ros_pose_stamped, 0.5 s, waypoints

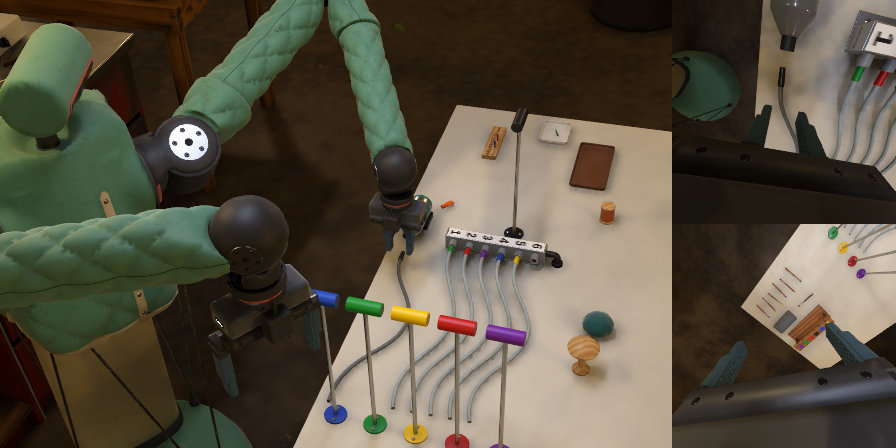R 814 21 1329, 0 0 -100, 0 100 0, 110. L 324 583 870, 1 0 -100, 85 53 1, 35. Camera 1542 -305 2196, -66 40 -64, 57 82 -8
right_pose: {position: {x: 0.8141, y: 0.0209, z: 1.3292}, orientation: {x: 0.000, y: -1.000, z: 0.001, w: 0.000}}
right_gripper: {position: 0.1100}
left_pose: {position: {x: 0.3242, y: 0.5826, z: 0.8699}, orientation: {x: 0.485, y: 0.874, z: 0.003, w: 0.002}}
left_gripper: {position: 0.0346}

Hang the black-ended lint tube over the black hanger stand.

right_pose: {position: {x: 0.8164, y: 0.0226, z: 1.3283}, orientation: {x: 0.000, y: -1.000, z: 0.001, w: 0.001}}
left_pose: {position: {x: 0.4245, y: 0.5118, z: 0.8701}, orientation: {x: 0.511, y: 0.859, z: 0.000, w: 0.000}}
